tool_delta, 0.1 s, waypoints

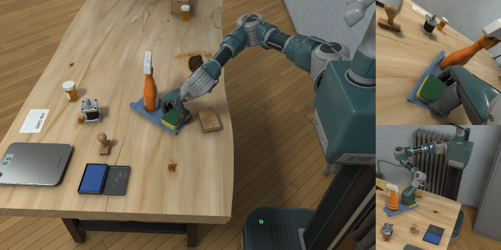R -52 810 845, 0 100 -1, -82 1 57, 51, tips 16 11 124, 20 77 125, 4 77 125, -13 74 122, -28 73 110. Camera 841, 0 71 70, 100 0 0

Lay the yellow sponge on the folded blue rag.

R500499501500500500530t499487500i501519500m500519500r500522500l500523497
